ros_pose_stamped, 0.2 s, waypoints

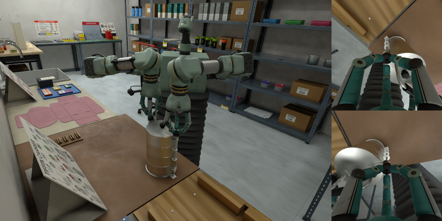R 427 -137 1101, 0 0 -100, -100 -6 0, 19, tips 0 -18 147, 15 9 147, -15 9 147. L 543 -15 1102, 0 0 -100, 54 -84 0, 19, tips 0 17 146, 15 -8 147, -15 -9 146. Base. Camera 1208 -12 1499, -90 -7 -43, -9 100 4
right_pose: {position: {x: 0.4266, y: -0.1367, z: 1.1015}, orientation: {x: 0.727, y: -0.687, z: -0.001, w: 0.001}}
right_gripper: {position: 0.0193}
right_thumb: {thumb_x: 0.0000, thumb_y: -0.0176, thumb_z: 0.1472}
right_index: {index_x: 0.0155, index_y: 0.0087, index_z: 0.1468}
right_middle: {middle_x: -0.0151, middle_y: 0.0090, middle_z: 0.1467}
left_pose: {position: {x: 0.5430, y: -0.0149, z: 1.1015}, orientation: {x: 0.959, y: 0.284, z: -0.003, w: 0.000}}
left_gripper: {position: 0.0189}
left_thumb: {thumb_x: 0.0000, thumb_y: 0.0171, thumb_z: 0.1463}
left_index: {index_x: 0.0154, index_y: -0.0085, index_z: 0.1465}
left_middle: {middle_x: -0.0151, middle_y: -0.0092, middle_z: 0.1463}
base: {forward: 0.0000, left: 0.0000, turn_left: 0.000}

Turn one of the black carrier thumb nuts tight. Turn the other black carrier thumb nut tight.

right_pose: {position: {x: 0.4268, y: -0.1365, z: 1.0966}, orientation: {x: 0.837, y: -0.548, z: -0.001, w: 0.001}}
right_gripper: {position: 0.0186}
right_thumb: {thumb_x: 0.0000, thumb_y: -0.0170, thumb_z: 0.1466}
right_index: {index_x: 0.0155, index_y: 0.0085, index_z: 0.1470}
right_middle: {middle_x: -0.0152, middle_y: 0.0087, middle_z: 0.1464}
left_pose: {position: {x: 0.5434, y: -0.0154, z: 1.0968}, orientation: {x: 0.894, y: 0.449, z: -0.001, w: 0.000}}
left_gripper: {position: 0.0191}
left_thumb: {thumb_x: 0.0000, thumb_y: 0.0170, thumb_z: 0.1463}
left_index: {index_x: 0.0152, index_y: -0.0090, index_z: 0.1464}
left_middle: {middle_x: -0.0151, middle_y: -0.0097, middle_z: 0.1466}
base: {forward: -0.0001, left: -0.0001, turn_left: 0.000}
